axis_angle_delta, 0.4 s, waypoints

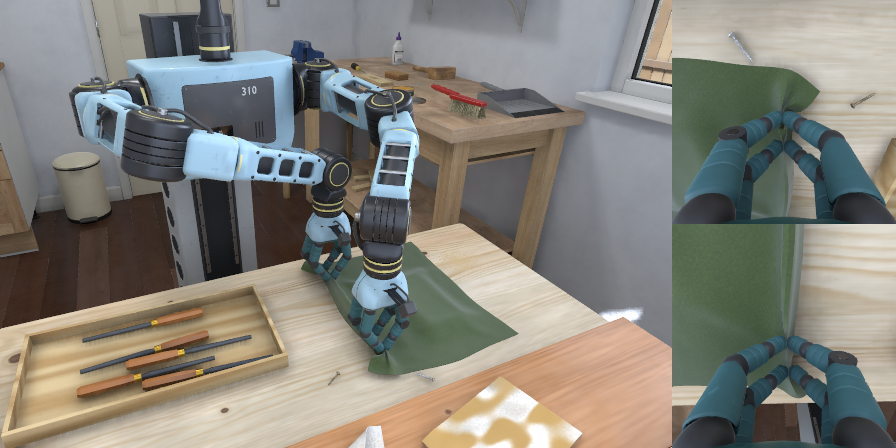R 358 80 31, 0 0 -100, -19 -98 0, 0, tips 19 -4 131, 19 11 131, -19 13 130, -19 -3 130. L 573 37 31, 0 0 -100, -19 -98 0, 0, tips 19 5 132, 19 -8 133, -19 -8 133, -19 7 133. Base. Camera 1027 -364 561, -73 50 -47, 56 83 1

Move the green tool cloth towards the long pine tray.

right position: -4.0 -0.8 8.7; gripper: 0.0; thumb: 0.0 1.4 -0.7; index: 0.0 -1.9 -0.9; middle: 0.0 -1.8 -0.8; ring: 0.0 1.7 -1.0
left position: -4.0 -0.7 8.8; rotation: 0.71 0.63 0.32 0.2; gripper: 0.0; thumb: 0.0 -1.7 -0.8; index: 0.0 2.4 -1.3; middle: 0.0 2.4 -1.3; ring: 0.0 -2.4 -1.3
base: 0.0 0.0 0.0
